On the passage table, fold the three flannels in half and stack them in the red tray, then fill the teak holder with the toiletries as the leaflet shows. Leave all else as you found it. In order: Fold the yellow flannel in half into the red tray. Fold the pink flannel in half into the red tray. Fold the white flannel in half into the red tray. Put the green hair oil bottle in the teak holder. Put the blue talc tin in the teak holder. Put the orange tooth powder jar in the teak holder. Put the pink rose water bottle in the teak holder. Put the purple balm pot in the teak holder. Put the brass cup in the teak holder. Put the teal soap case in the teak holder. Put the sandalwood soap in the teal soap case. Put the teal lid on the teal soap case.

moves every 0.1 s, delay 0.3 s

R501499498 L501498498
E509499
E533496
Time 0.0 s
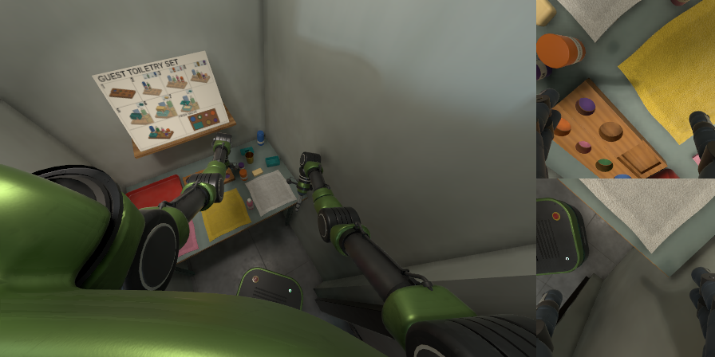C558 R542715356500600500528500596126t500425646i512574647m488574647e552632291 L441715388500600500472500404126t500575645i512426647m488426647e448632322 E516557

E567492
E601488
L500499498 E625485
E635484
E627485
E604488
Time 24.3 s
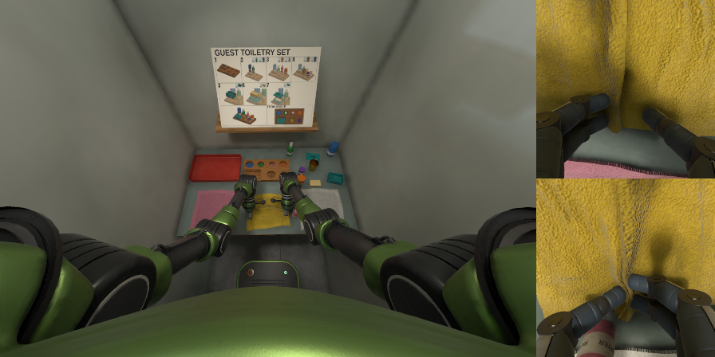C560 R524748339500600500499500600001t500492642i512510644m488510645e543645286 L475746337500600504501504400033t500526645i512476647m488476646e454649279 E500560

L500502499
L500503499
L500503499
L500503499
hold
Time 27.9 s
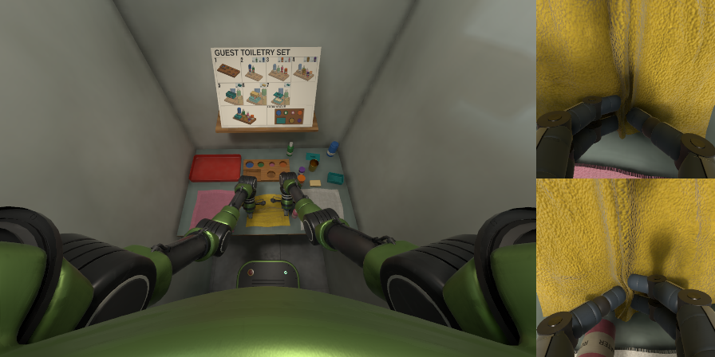C560 R524748339500600500499500600001t500492642i512510644m488510644e543645286 L475748336500600504502504400004t500509642i512488645m488489645e454649279 E500560

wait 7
R500498499501500500500 L499498499501500500500
R500495498502500500500 L499495499
R500491498504500500500 L499491500502500500500
R501486499505500500500i500483492 L499486501503500500500t500480489
R501482499507500500500 L499482503505500500500
R501480499508500500500 L499480503506500500500
R500479498508500500500 L499479504506500500500
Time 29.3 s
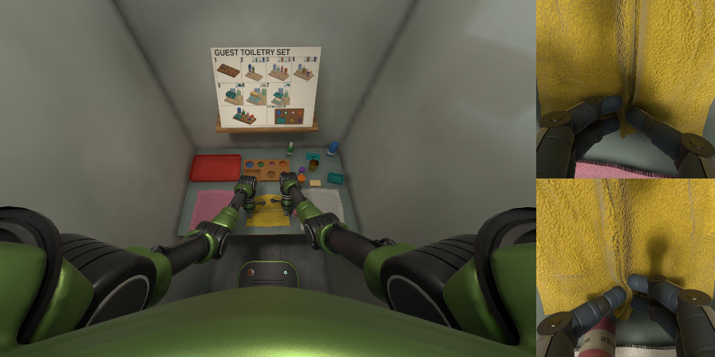C560 R524746339500600502499498600001t500492642i512510644m488510645e544647283 L475746336500600506502506400003t500509642i512488645m488490645e454650277 E500560

R500479500509500500500 L499479504507500500500
R500479501509500500500 L499479505508500501500
R500479502510500500500 L500479504509500501500i500519491
R501477503512500500500 L500477505511500501500
R501476504513500500500i500482492 L500476505513500500500t500480489
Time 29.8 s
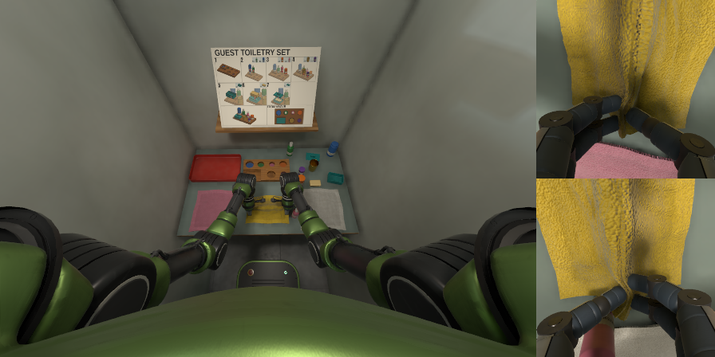C560 R524738339499599514499486599001t500492641i512510645m488510645e547652271 L475738339500599515502515401003t500509642i512488645m488489645e452652270 E500560

R501476505514500500500 L499476506514500500500m500518491
R500477506515500500500 L499476506515500500500
R500478507514500500500 L499478506515500500500
R500480507514500500500 L500480506514500500500
R500480508514500500500 L500481507514500501500
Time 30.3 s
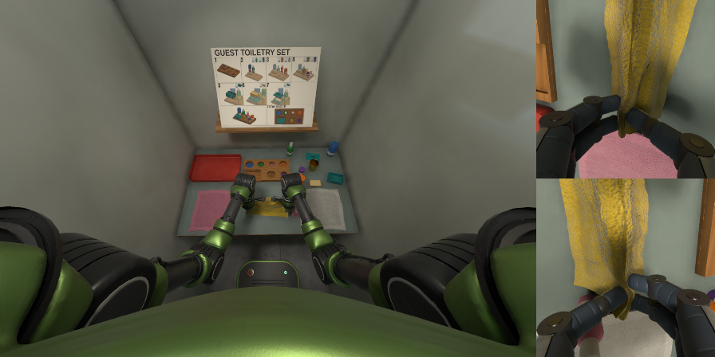C560 R524728342499595532499468595001t500492641i512510645m488510645e549654260 L475728342500595532502532405002t500508642i512488645m488489645e449655261 E500560

R500481508514500500500t500519490 L500481509514500501500
R500481509515500500500 L499481508515500501500
R500482508514500500500 L499481509515500500500m500519491
R500484508514500500500m500481491 L499484508514500500500
R500486507512500500500 L500486507512500500500
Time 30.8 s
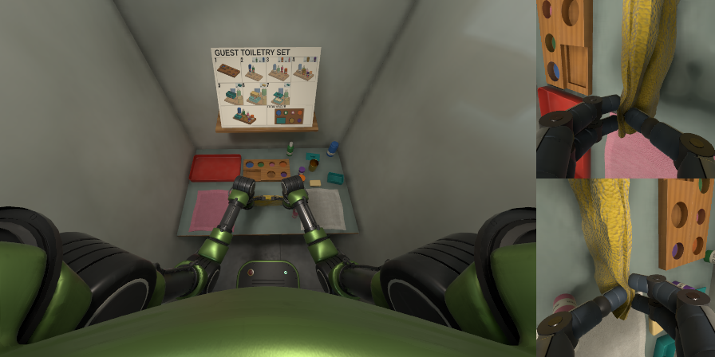C560 R524719346499586551499449586000t500493641i512510645m488511645e552656252 L475719346499586551501551414002t500508641i512488646m488489645e447656252 E500560

R501489505510500500500 L500489505509500500500
R501493503507500500500 L500492504507500500500
R500496502
hold
hold
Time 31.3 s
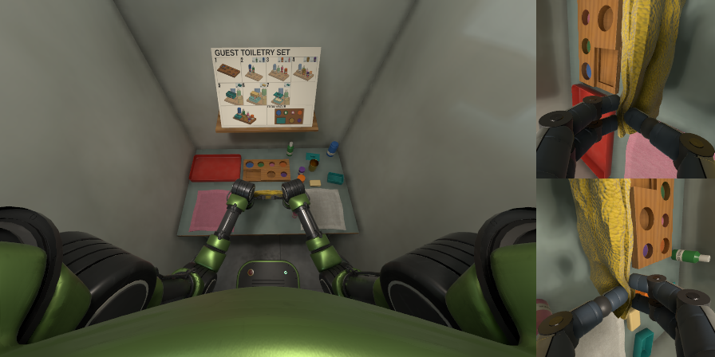C560 R524712350499576565499435576000t500494641i512511646m488511645e554656246 L475713350499576565501565424002t500507641i512487646m488489646e445656246 E500560

R501500499
hold
hold
hold
hold
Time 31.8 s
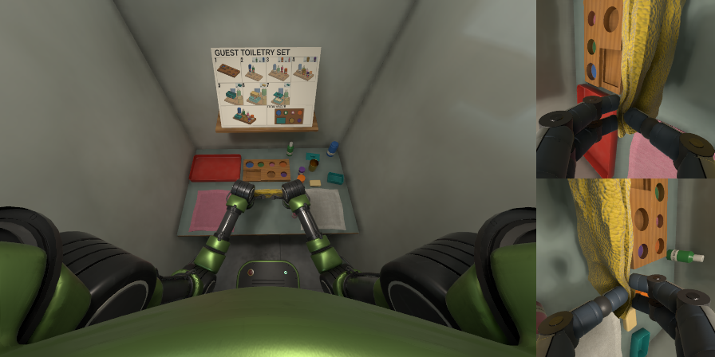C560 R524712350499574567499433574000t500494641i512511646m488511645e554656245 L475712350499574567502567426002t500507641i512487646m488489646e444656245 E500560

L499499499
hold
hold
hold
B503500505
B511499517
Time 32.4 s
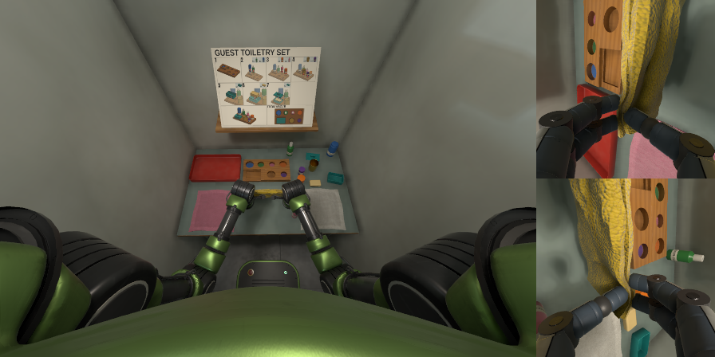C560 R524712350499574567499433574000t500494641i512511646m488511645e554656245 L475712350499574567501567426002t500507641i512487646m488489646e444656245 E500560

B522498534
B533497550
B541497562
Ri500481490 B547497569
B548497572
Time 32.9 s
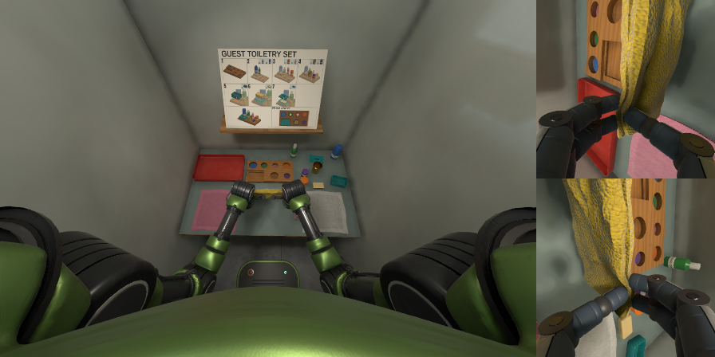C560 R524711352499574567499433574000t500494641i512511646m488511645e554656248 L475711351499574567501567426002t500507641i512487646m488488646e444656248 E500560

B547497570
B542497564
B534498553
B524499539
R500498496 B514499522
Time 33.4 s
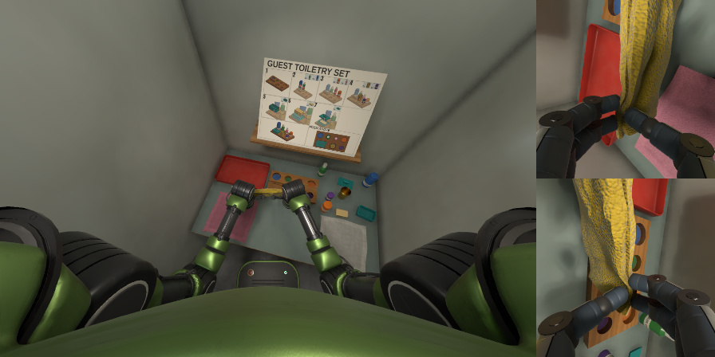C560 R523712350499575567499433575000t500494641i512511646m488511645e553656244 L475712350499575567501567425002t500507641i512487646m488488646e443656244 E500560

hold
hold
hold
hold
hold
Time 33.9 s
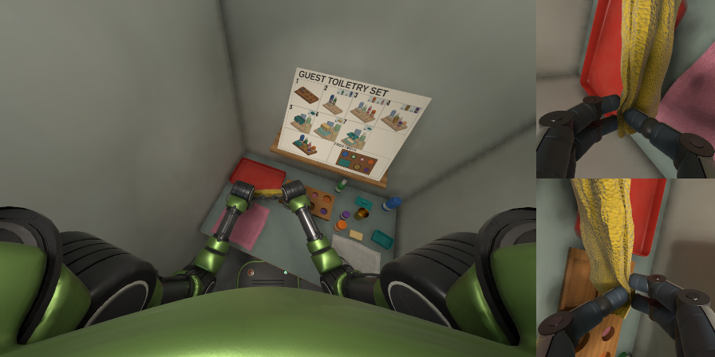C561 R524712349499574567499433574000t500494641i512511646m488511645e555656243 L475712349499575567501567425002t500507641i512487646m488489646e444656243 E500560

hold
R500500500 L500500500
hold
hold
hold
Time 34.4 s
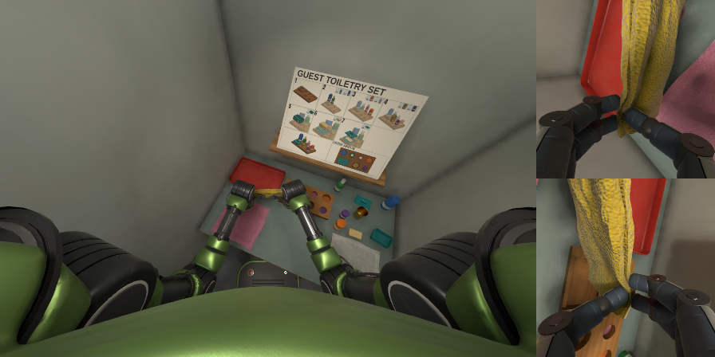C560 R524712350499574567499433574000t500494641i512511646m488511645e554656245 L475712350499574567501567426002t500507641i512487646m488489646e444656245 E500560

hold
hold
L499500500
hold
hold
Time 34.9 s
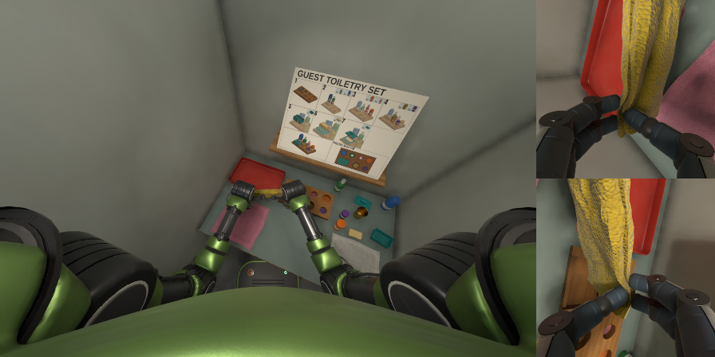C560 R524712350499574567499433574000t500494641i512511646m488511645e554656245 L475712350499574567501567426002t500507641i512487646m488489646e444656245 E500560

hold
hold
R500499499e500504500 L500498499e500504500
Re500508500 Le500508500
Re500513500 Le500513500
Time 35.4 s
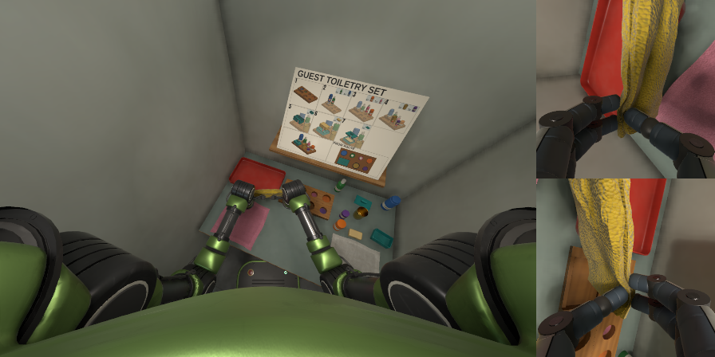C560 R524712350499574567499433574000t500494641i512511646m488511645e554656245 L475712350499574567501567426002t500507641i512487646m488489646e444656245 E500560

R500498499e500516500 Le500516500
Re500519501 Le500519501
Re499522501 Le500522501
Re499524502 Le501524502
Re499525503 Le501525503
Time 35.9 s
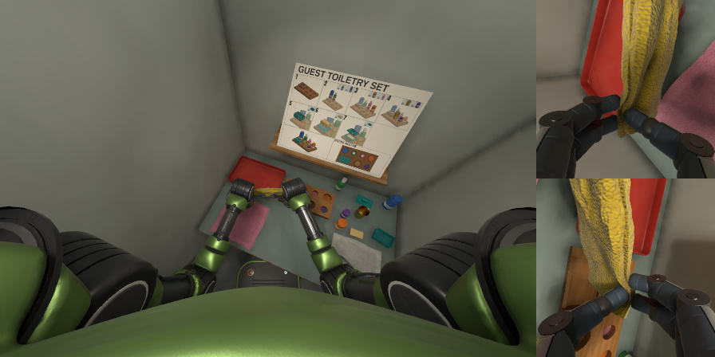C560 R524707350499574567499433574000t500494641i512511646m488511645e554655245 L475707350499574567501567426002t500507641i512487646m488489646e444655245 E500560

Re499525504 Le501525503
Re498525504 Le501525504
Re498524505 Le502524504
Re498523505 Le502523504
Re498520505 L499500499e502520504
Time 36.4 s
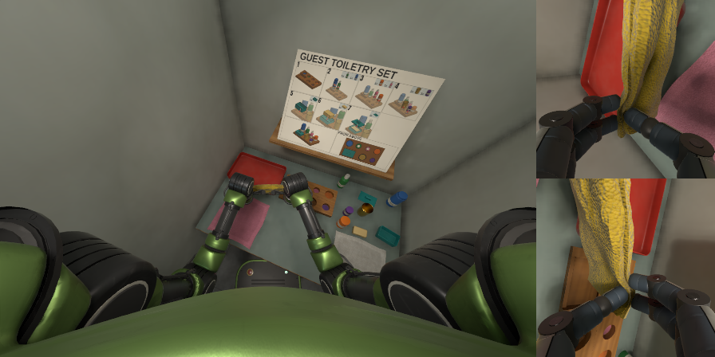C560 R524697350499574567499433574000t500494641i512511646m488511645e554655246 L475697350499574567501567426002t500507641i512487646m488489646e444655246 E500560

R500500500e498516504 Le501516504
Re499512503
L500500499
hold
hold
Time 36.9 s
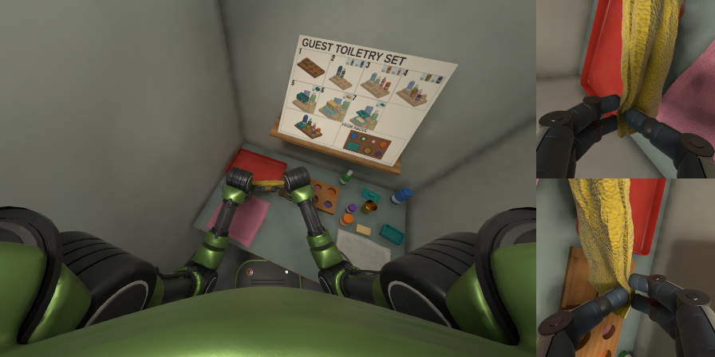C560 R524688350499574567499433574000t500494641i512511646m488511645e553655247 L475688350499574567501567426002t500507641i512487646m488489646e445655247 E500560

hold
R500500501501501500500 L498500503501501500500
R498501503502502500500 L497500507502502500500
R496501508503503500500 L495500515503504500500
R493501512505505500500 L493501521505505500500
R491501517506507500500 L491501528506507500500
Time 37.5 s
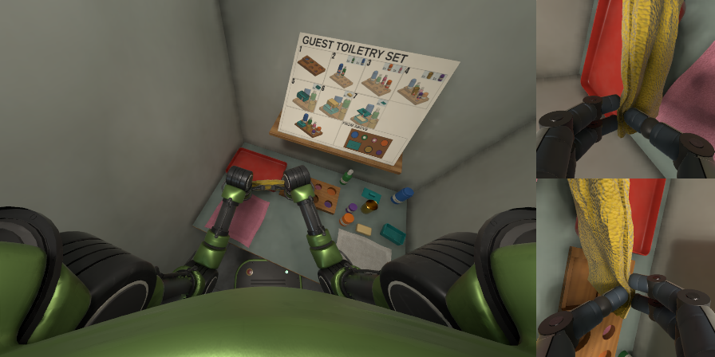C560 R524687351500574567500433574000t500494641i512511646m488511645e553656248 L475687351500574567501567426002t500507641i512487646m488489646e445656248 E500560

R489501520507508499500 L489501533507508499500
R488502523508509499500 L488501538508509499500
R488502525508509499500 L488502541508509499500
R488502526508509499500 L489501542509509500500
R489502527508509499500 L490501542508509499500
